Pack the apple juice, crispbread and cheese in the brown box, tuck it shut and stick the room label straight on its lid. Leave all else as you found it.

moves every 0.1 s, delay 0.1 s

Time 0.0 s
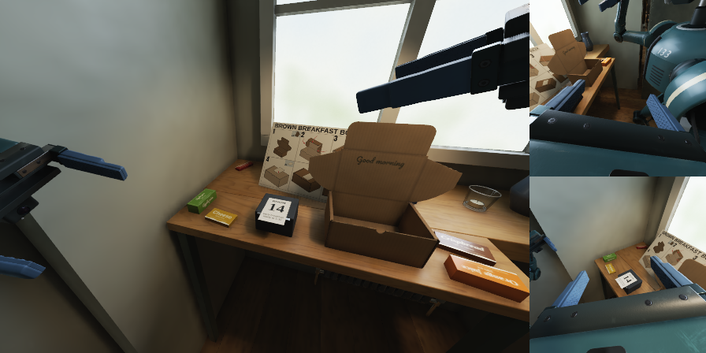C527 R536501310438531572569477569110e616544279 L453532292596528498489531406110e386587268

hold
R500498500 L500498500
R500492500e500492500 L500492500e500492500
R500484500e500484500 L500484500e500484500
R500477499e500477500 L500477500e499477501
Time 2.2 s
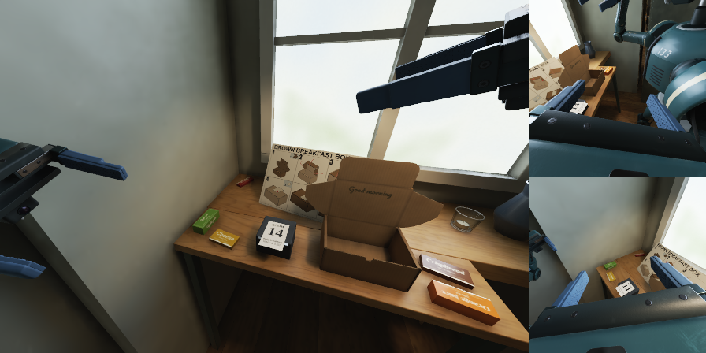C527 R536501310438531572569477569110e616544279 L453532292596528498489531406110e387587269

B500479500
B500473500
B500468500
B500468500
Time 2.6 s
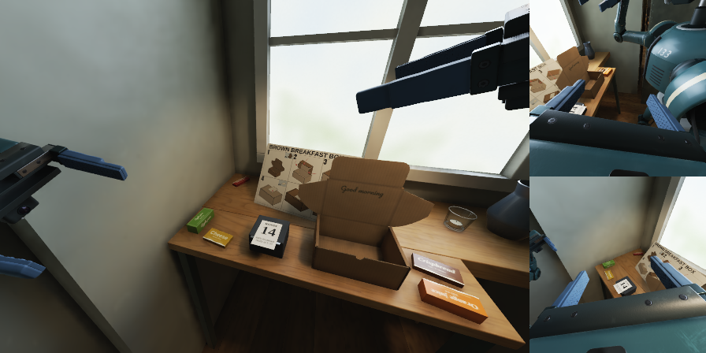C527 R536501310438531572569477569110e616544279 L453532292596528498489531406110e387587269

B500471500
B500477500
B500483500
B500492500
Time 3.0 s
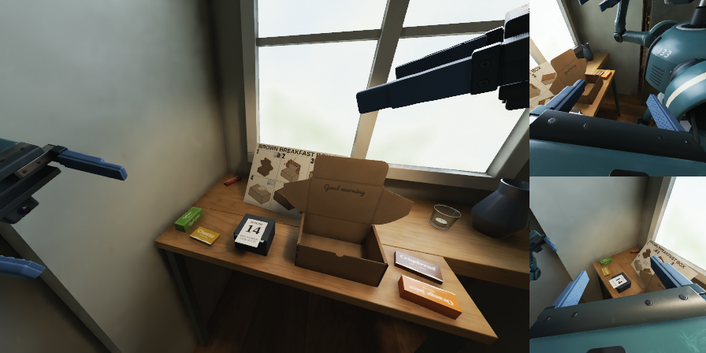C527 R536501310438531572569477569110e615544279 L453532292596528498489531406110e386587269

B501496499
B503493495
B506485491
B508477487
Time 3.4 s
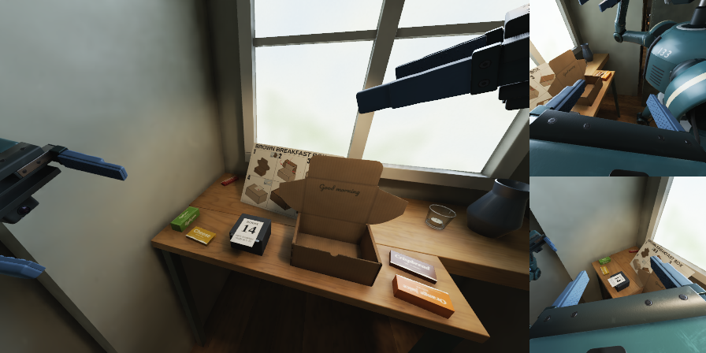C527 R536501310438531572569477569110e616544279 L453532292596527498489531406110e387587269

B510471483
B511468481
B512466481
B512466481
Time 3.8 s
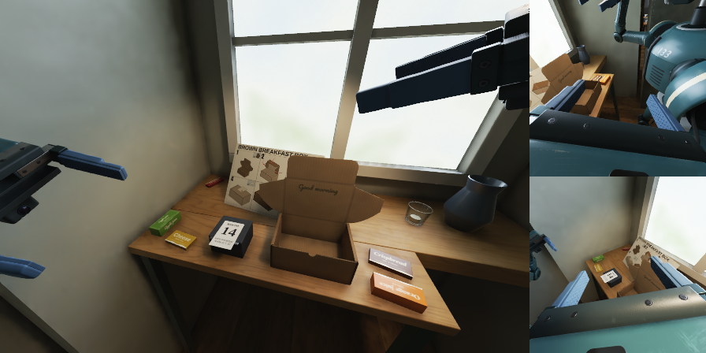C527 R536501310438531572569477569110e616544279 L453532292596528498489531406110e386587269

B511468481
B509472483
B508476486
B506483490
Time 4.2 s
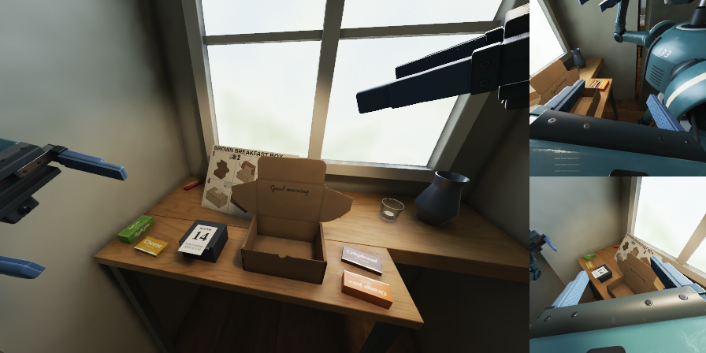C527 R536501310438531572569477569110e615544279 L453532292596528498489531406110e386587268

B504491494
hold
hold
hold
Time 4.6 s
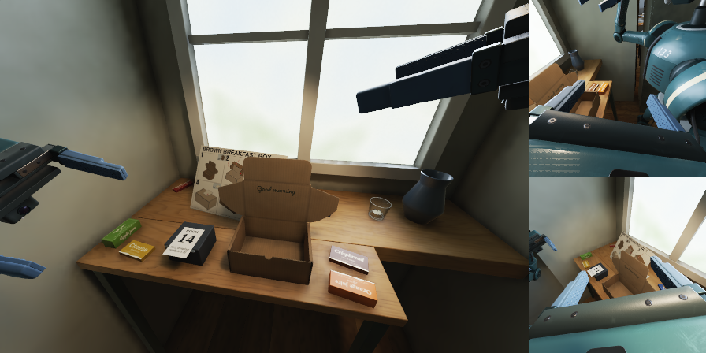C527 R536501310438531572569477569110e615544279 L453532292596528498489531406110e386587268

hold
hold
hold
hold
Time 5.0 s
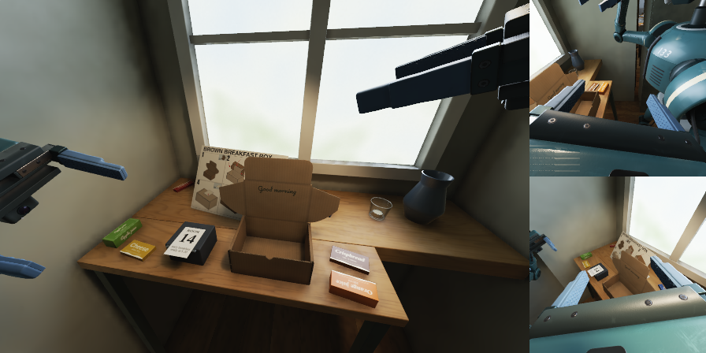C527 R536501310438531572569477569110e615544279 L453532292596528498489531406110e386587269

R504511505499500499472 L493505508498496501462
R509523511498499499500 L486511518496491502500
R514535517497498498500 L479517527495487502500
R517544521496498498500 L474520532494485503500
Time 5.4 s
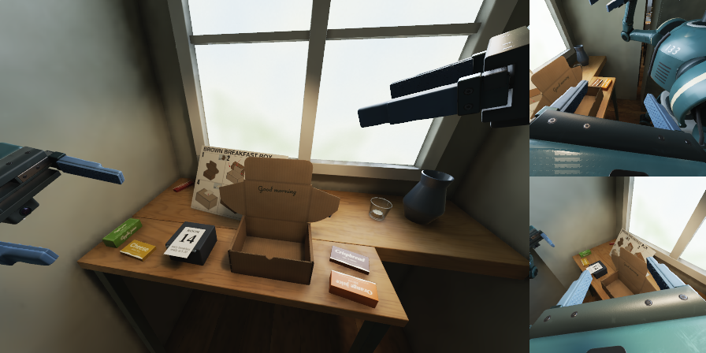C527 R539508313438533571568477570093e617548278 L449536297595529506497528404096e387588267

R518547522496498498500 L472521533493484503500
R518548523496498497500 L472522533493483503500
R519550523496498497500 L471523534492483504500
R519550523496498497500 L471522534493483504500
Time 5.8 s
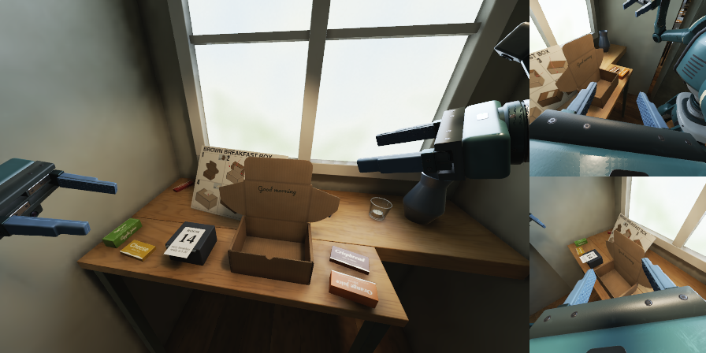C527 R546528322437539567564479574082e622565269 L437545311591535524519518403072e388592262

R518550522495498497500 L471521533493483504500
R517550521494498496500e500522483 L471522533493483503500
R517551520494497496500e498520485 L471522534493483503500
R517551520494497495500e498517488 L471523533493483503500
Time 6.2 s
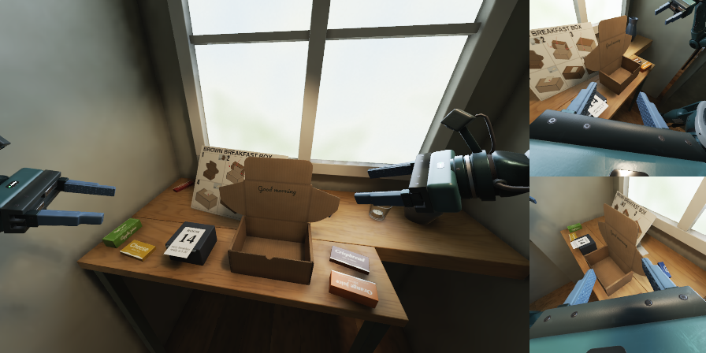C527 R554549331437547561561482577082e623576259 L425555325581543541541509409072e387592259

R517553519493497495500 L470523533493483504500
R516553518492496495500 L470524533493483504500
R514552516491496494500 L470524533493483503500
R515554516490496493500 L470526533493483503500
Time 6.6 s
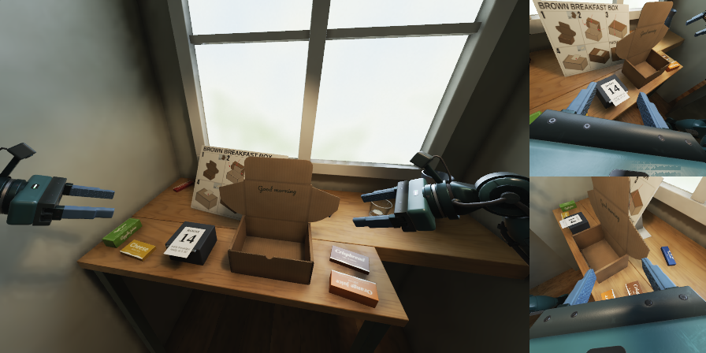C527 R561571339437557552555486582082e622582255 L412565339567552554561503421072e385590258

R515554515490495493500 L470527532493483503500
R515554515490495494500 L470527532493483503500
R514553514490495494500 L469529532493483503500
R513549514491496493500 L469529532493483504500
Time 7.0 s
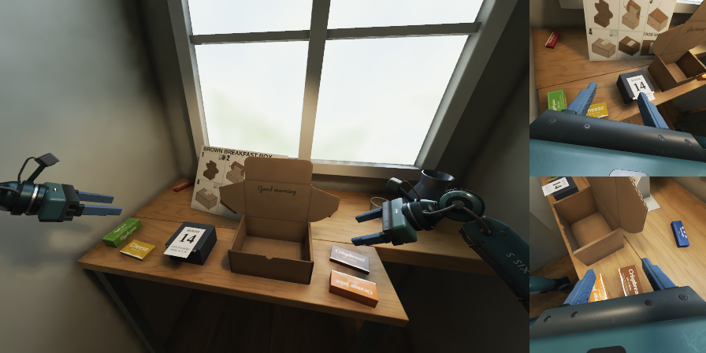C527 R567595346439570538548494588082e619585257 L399577352550561562579498438072e384587258

R510539510493497494500 L470530531493483503500
R508527507495498496500 L469531532493483503500
R505514504497499498500 L470532531493483503500
L470531531493483504500
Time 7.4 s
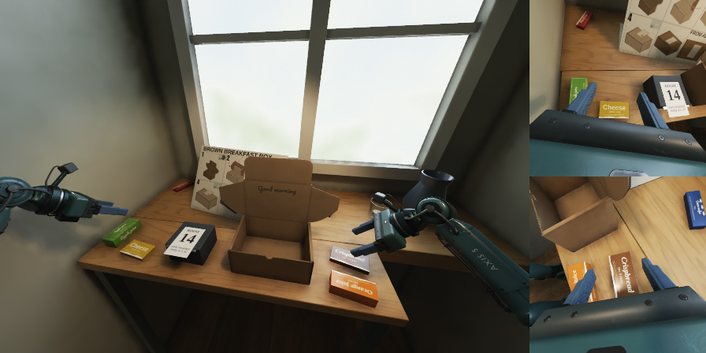C527 R571609350443577528543499590082e616586262 L385590365531570564591497459072e382583261

L471530530494483504500
L472528529494484503500
L477523524495487502500
R500500500 L484516517497491502500
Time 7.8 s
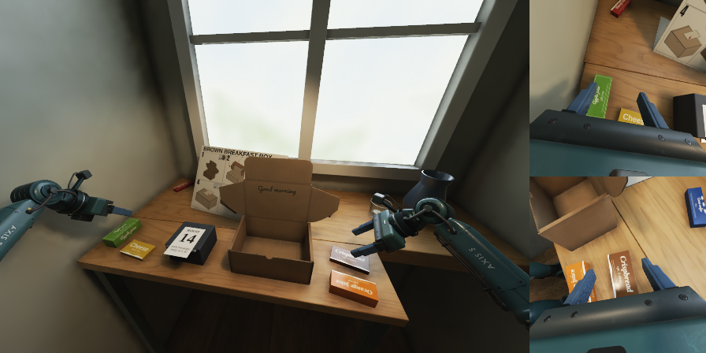C527 R571610350443578528543500590082e615586263 L373603376513578562598499482072e382578270

L492508509499495502500
hold
hold
hold
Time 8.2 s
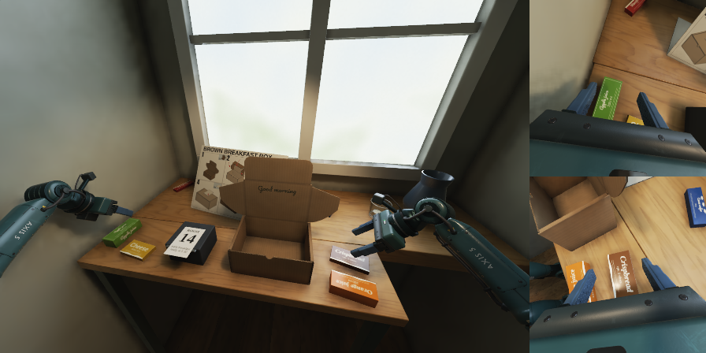C527 R571610350443578528543500590082e615586263 L370607379507579561599500488072e384578275

L500508503
L499517506
L499526508
L499529509
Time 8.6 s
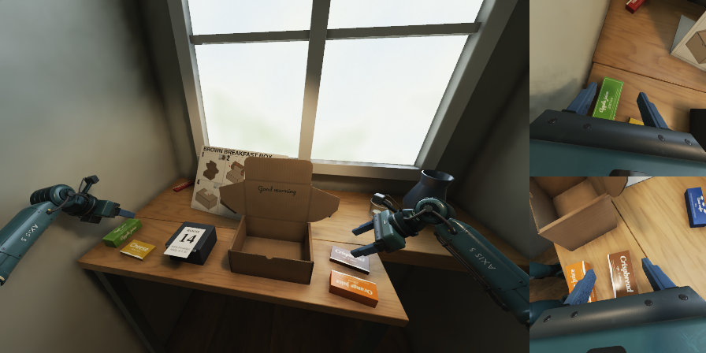C527 R571610350443578528543500590082e615586263 L370611381507579561599501488072e385579276

L500528508
L500523507
L500518506500499500500
L501516504
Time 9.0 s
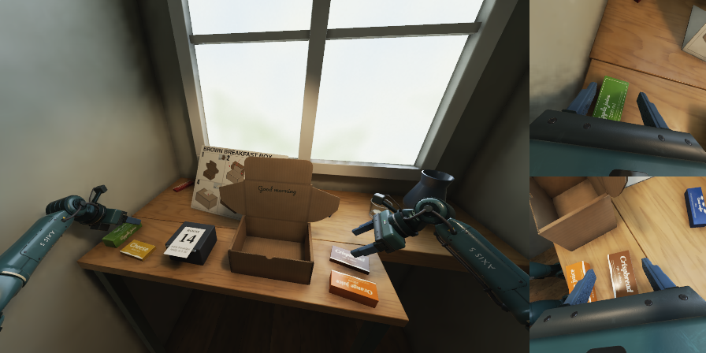C527 R571610350443578528543500590082e615586263 L369622384507579561599500488072e389582279

L500508502
hold
L500500500
L500500500500500500466e503503501
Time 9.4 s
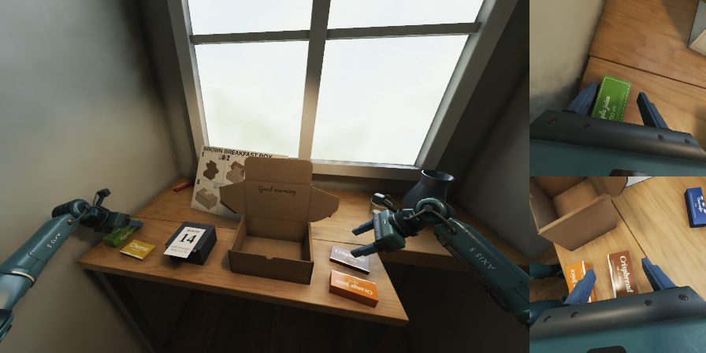C527 R571610350443578528543500590082e615586263 L370625385507579561599500488072e391583281

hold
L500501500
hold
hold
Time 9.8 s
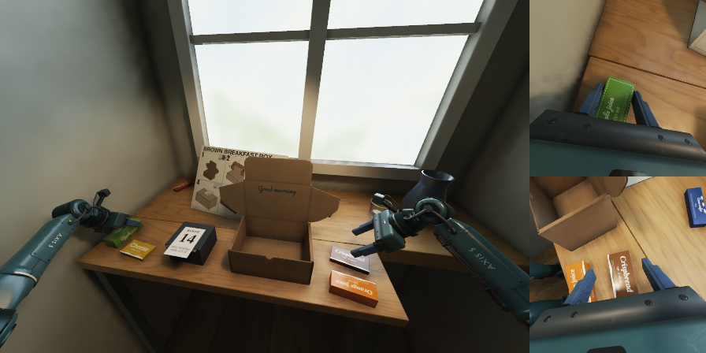C527 R571610350443578528543500590082e615586263 L370626385507579561599500488048e391584281

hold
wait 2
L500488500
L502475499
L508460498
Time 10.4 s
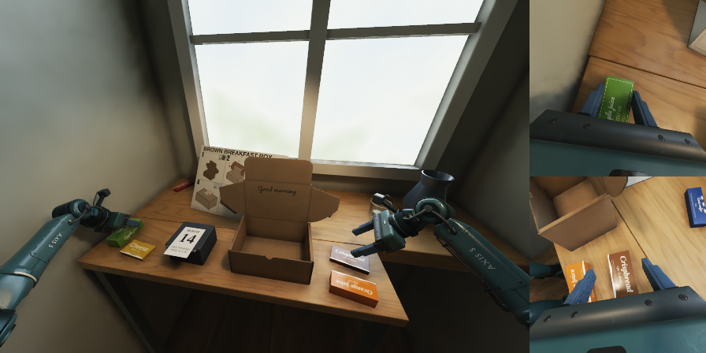C527 R571610350443578528543500590082e615586263 L370626384507579561599500488048e391584281

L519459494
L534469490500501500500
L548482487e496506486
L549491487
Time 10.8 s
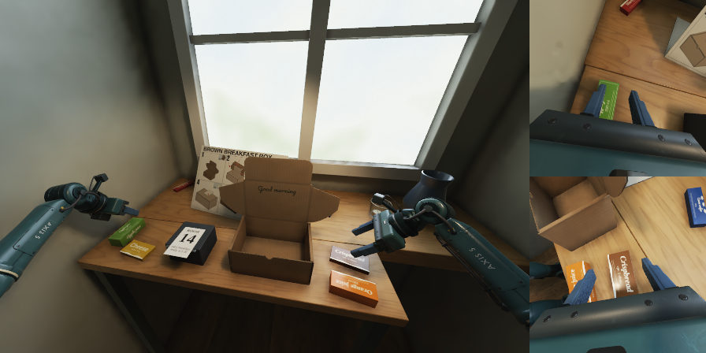C527 R571610350443578528543500590082e615586263 L377609383506579561599501488038e387580277

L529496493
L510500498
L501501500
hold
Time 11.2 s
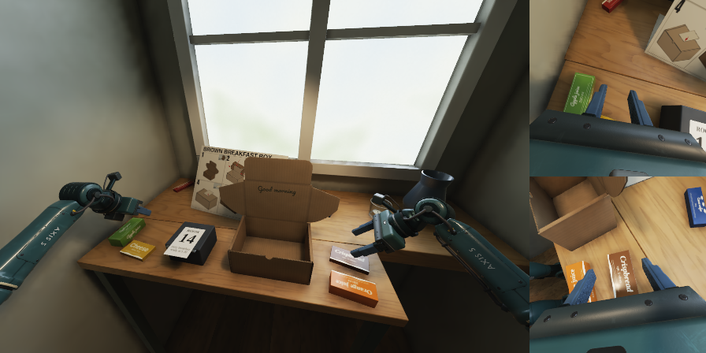C527 R571610350443578528543500590082e615586263 L390606380506579561599501488038e386583274

hold
L489501501500500500534
L477502501
L465502502
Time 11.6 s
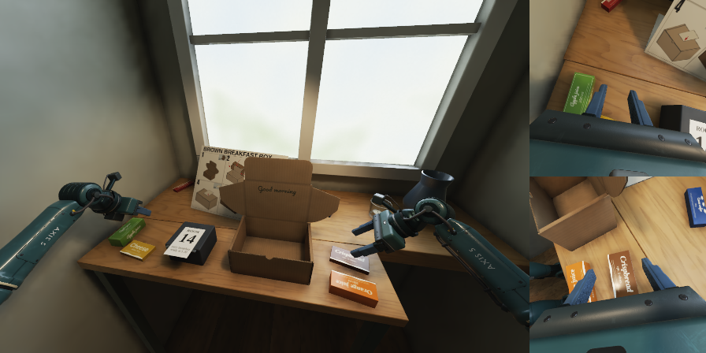C527 R571610350443578528543500590082e615586263 L389607380507579561599501488041e386583274

L461502502
L465502502
L474502501
L486501500
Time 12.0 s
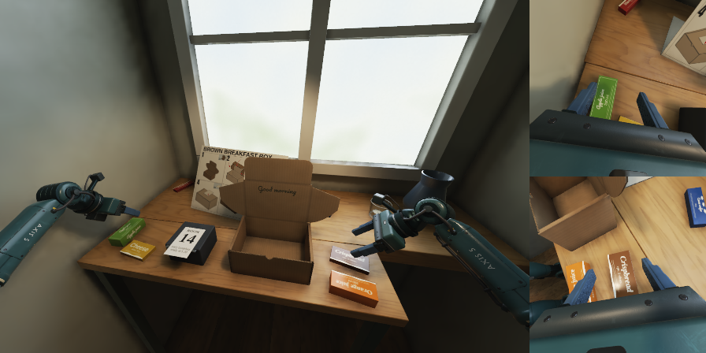C527 R571610350443578528543500590082e615586263 L374608380507579561599500488072e385579275

hold
hold
hold
L501508504
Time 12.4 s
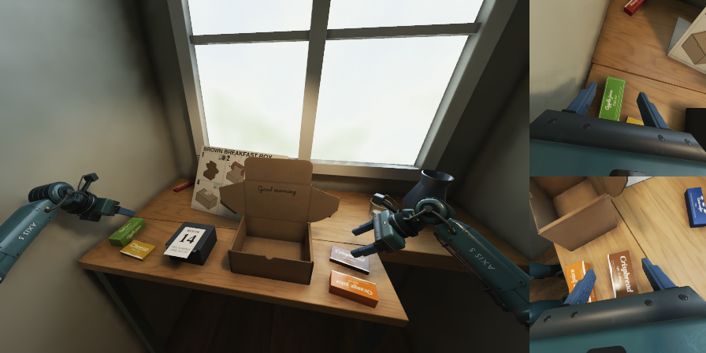C527 R571610350443578528543500590082e615586263 L371608380507579561599500488072e385579275

L501517507
L501524509
L501526510
L501525509
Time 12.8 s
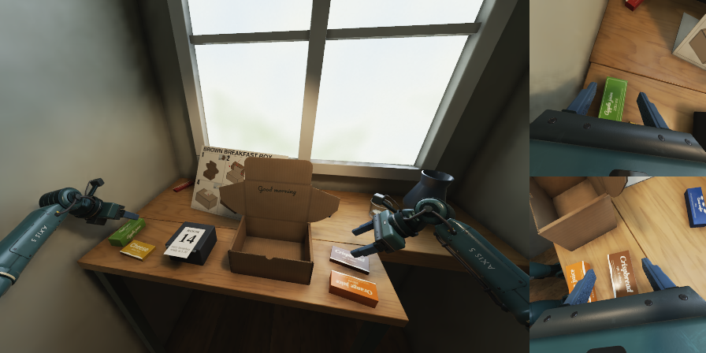C527 R571610350443578528543500590082e615586263 L371615383507579561599500488072e387581277

L501521508
L501518506
L500515504
L500509502
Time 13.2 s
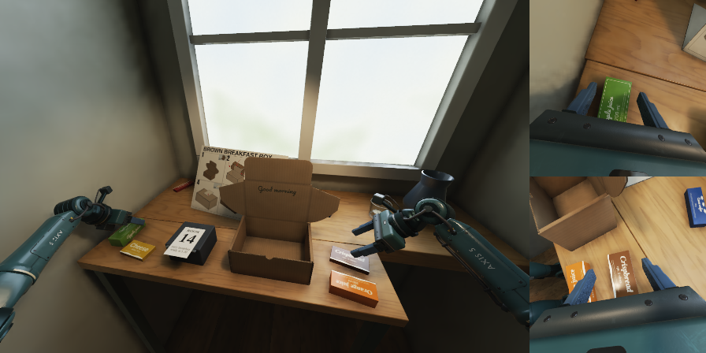C527 R571610350443578528543500590082e615586263 L371624386507579561599500488072e391583281

hold
hold
L500500500500500500466
hold
L500500500
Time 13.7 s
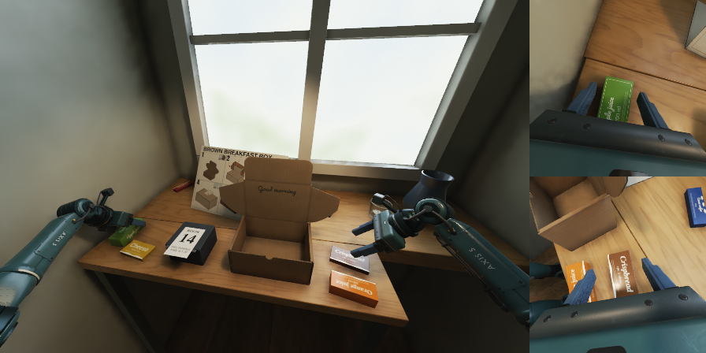C527 R571610350443578528543500590082e615586263 L371626386507579561599500488068e392584282

hold
hold
hold
hold
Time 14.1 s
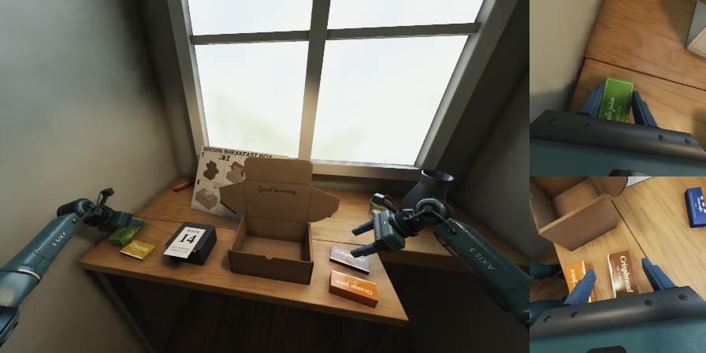C527 R571610350443578528543500590082e615586263 L371626386507579561599500488048e392584282

hold
L500488500e499499500
L501474499e496495499
L508462497e492492496
L518459494e491492492
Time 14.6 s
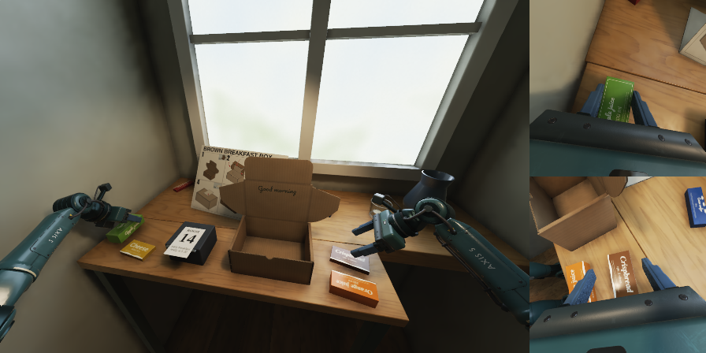C527 R571610350443578528543500590082e615586263 L372619386507579561599500488048e391583281

L534468489e491498487
L547480486e494504485
L553489484
L554490485500501499500
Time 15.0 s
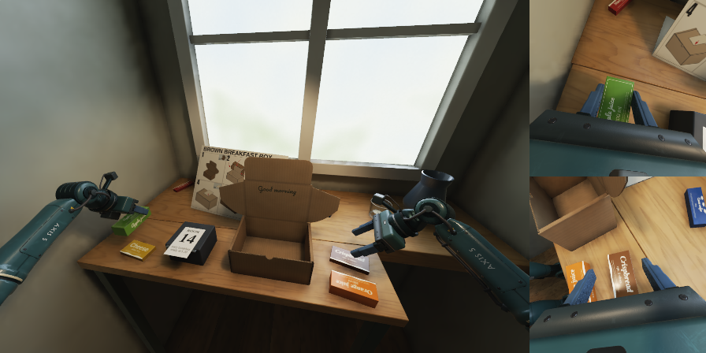C527 R571610350443578528543500590082e615586263 L387607382506579561599501488048e387582276

L555490484
L556490484
L556490484500501500500e508510504
L555490485
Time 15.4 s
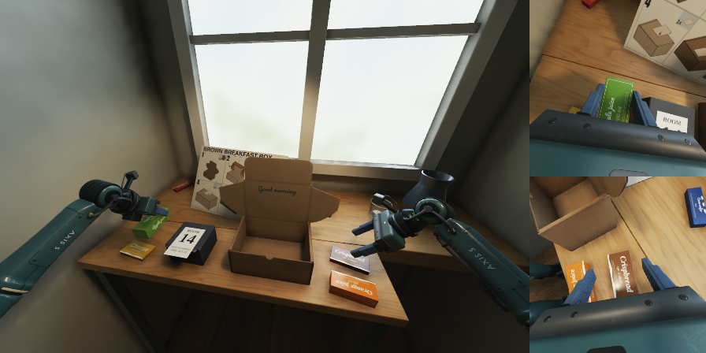C527 R571610350443578528543500590082e615586263 L410603375507579561599501488048e387585274

L554490485
L554489484499501499500
L553489485
L555490485
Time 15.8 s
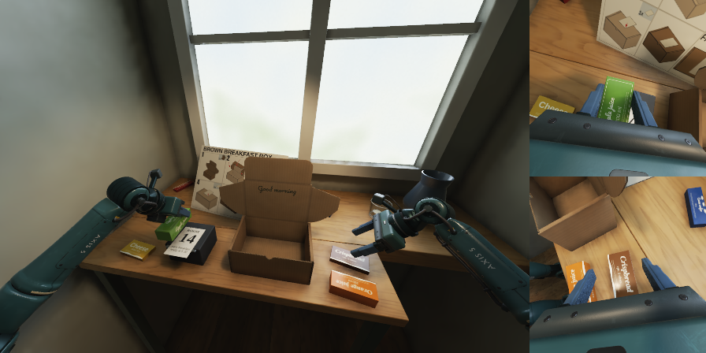C527 R571610350443578528543500590082e615586263 L433599369508579561599501487048e393588278

L554492486500501500500e528511522
L556493487
L556494489500501500500e530504526
L556496491e523492528
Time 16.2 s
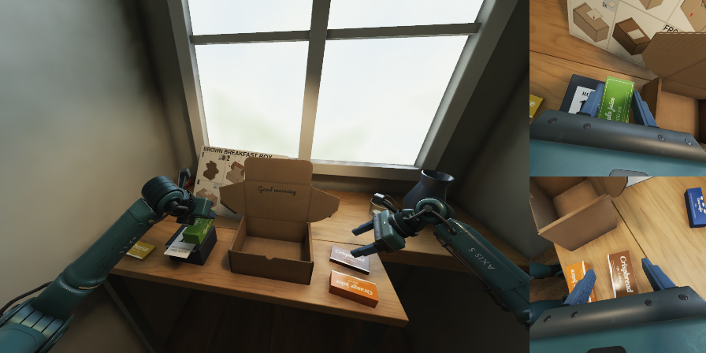C527 R571610350443578528543500590082e615586263 L457596364508579561599501486048e404593288

L556498492499501499500e520484530
L556500492499501499500e522481530
L557501492499502500500e526480530
L556501493e529477529
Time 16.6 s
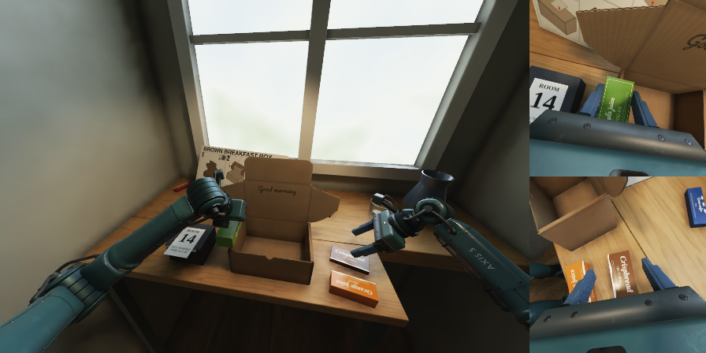C527 R571610350443578528543500590082e615586263 L481595360508579561599501485048e414587300

L555500494e532475528
L551500494e531475524
L542500495e527478519
L529500496500501500500e519484512
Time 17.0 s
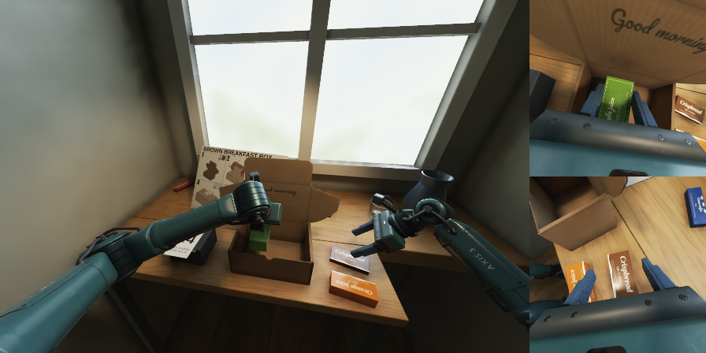C527 R571610350443578528543500590082e615586263 L503596358509579561599501485048e428577312

L515500498e509491506
hold
hold
hold
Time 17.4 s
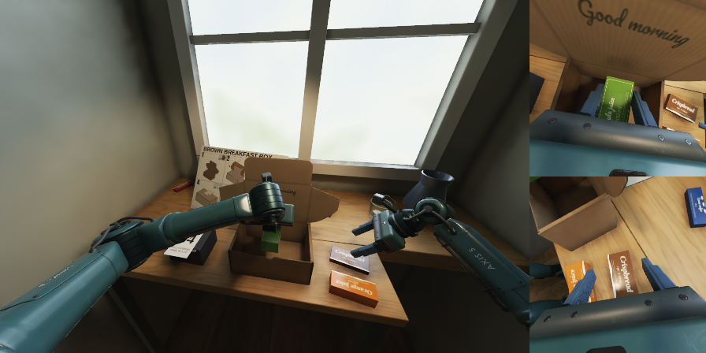C527 R571610350443578528543500590082e615586263 L509596358509579561599501484048e433573315

L501508504
L501519509
L502530513499499500500
L502535515500498500500
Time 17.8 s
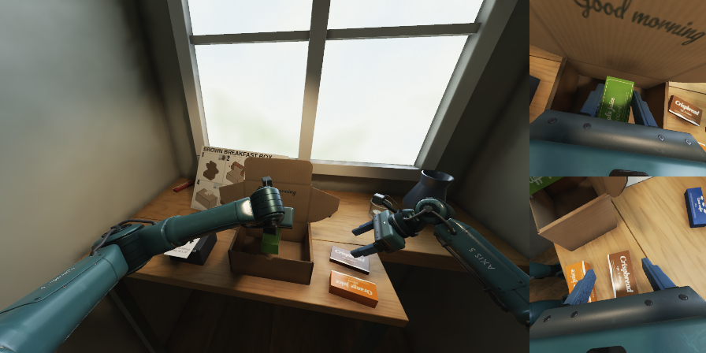C527 R571610350443578528543500590082e615586263 L509601360509579561599501484048e433574315

L502538512
L502537509
L501533505
L500527502
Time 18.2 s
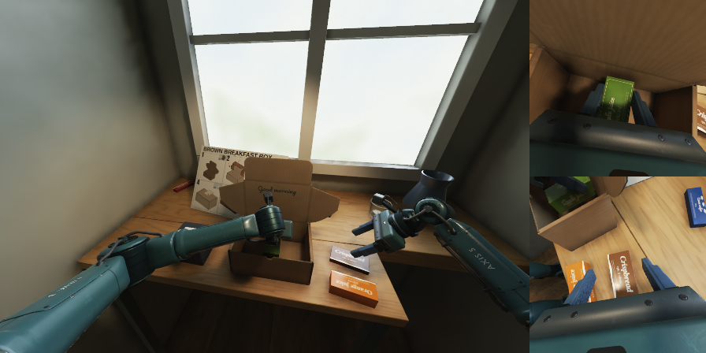C527 R571610350443578528543500590082e615586263 L510617365508579561599501486048e434580312

L500520500
L500514501500500499518
L500508500
hold
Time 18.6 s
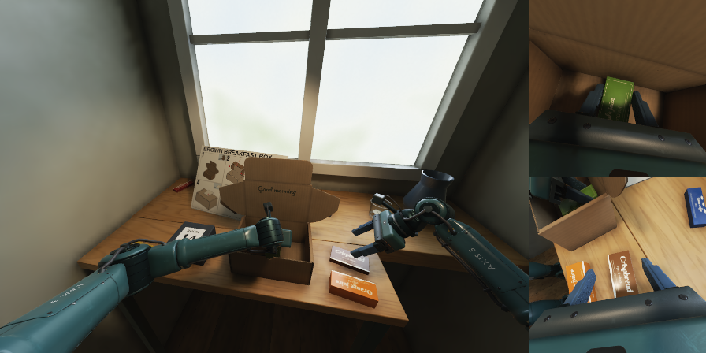C527 R571610350443578528543500590082e615586263 L510625366508579561599501486055e434584310

hold
hold
L500500500
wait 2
R498508501 L500488499
R495517503 L499474498
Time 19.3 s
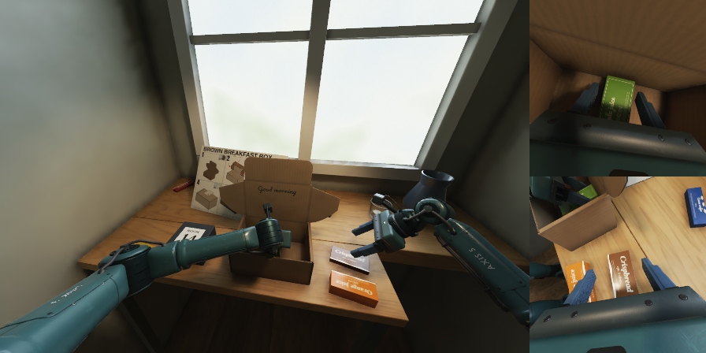C527 R571610350443578528543499590082e615586263 L510626365508579561599501486066e434584310

R492525504 L496462495
R491528504 L492456492
R493527503 L486454487
R494522503 L481457483
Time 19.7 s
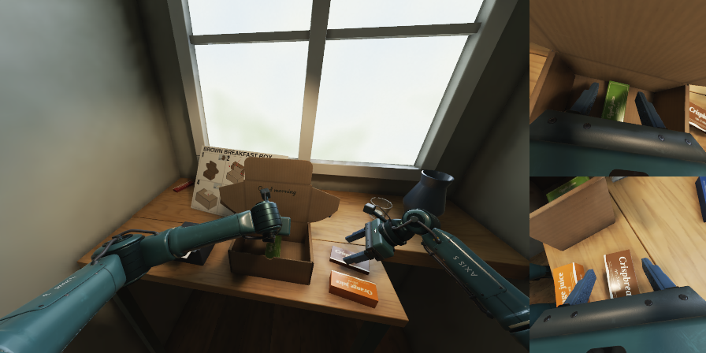C527 R568621351443577528543500590082e612589263 L508609363509579561599500486066e432579312

R496518502 L482468485
R496515502 L487478489
R498510501 L494488495
hold
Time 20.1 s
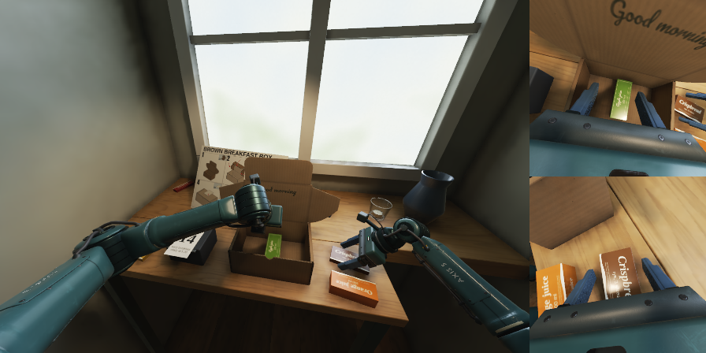C527 R566628352443577528543500590082e610592263 L501596357509579561599500486066e426574313

L500500500
R501499500500500500466
hold
R500500500
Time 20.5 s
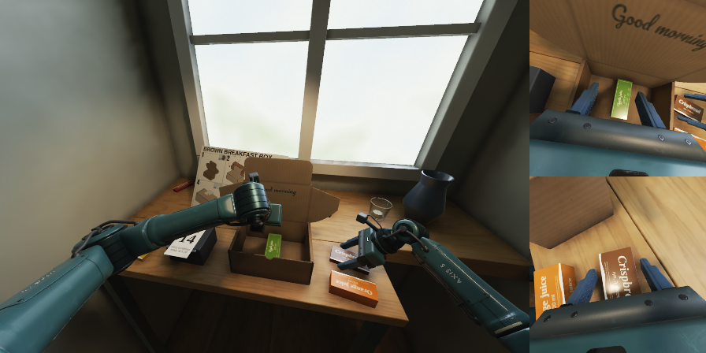C527 R566628352443577528543500590072e610592263 L501595357509579561599500486066e426574313

hold
hold
hold
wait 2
R500488500500500500490 L487500499500495500513
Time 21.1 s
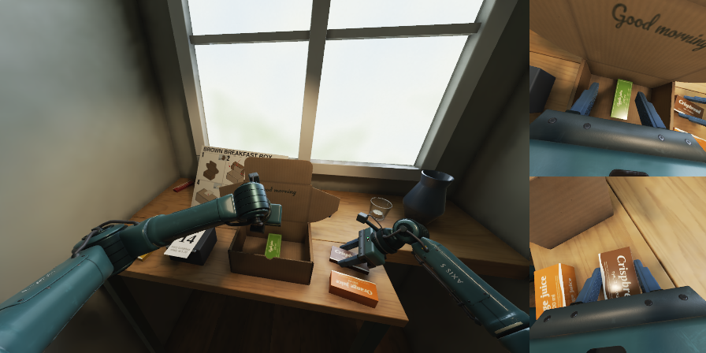C527 R566628352443577528543500590056e610592263 L501595357509579561599500486066e426574313

R500474500 L473501497500489501500e483491498
R499459498501503500500 L460502496500485500500e474484496
R496454495500507500500 L454502496500482500500e470482494
R494457490500513500500 L452502495500481500500e472479493
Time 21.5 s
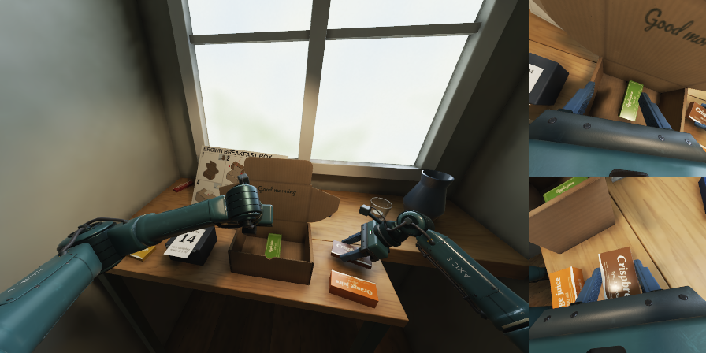C527 R566619352444577529545499589056e612589263 L491596356500579562600501499079e420570312

R493463488500517500500 L451502495500481500500e473480491
R490470487500519501500 L450502495499481500500e474487488
R487475490500519501500 L450503496499481501500e475488487
R481481495499519500500 L450504498500481501500e475490485
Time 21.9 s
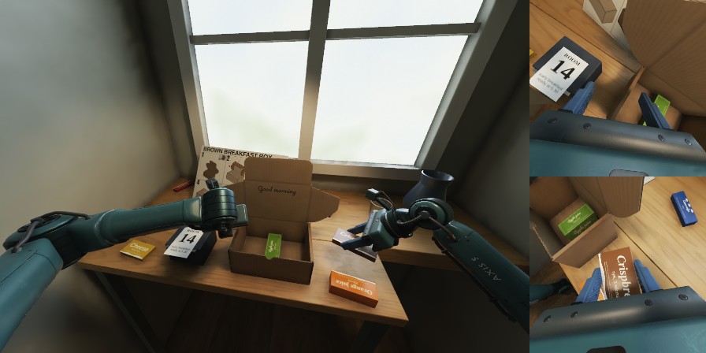C527 R563602347452577541564499577055e617586260 L471596354483578560596500527079e407563308

R477487499499519500500e488505511 L450506499500481500500e476494483
R470494504500519500500 L449508500500481500500
R465499508500519500500 L448509502500480500500
R462501511500519500500 L447510505500481500500
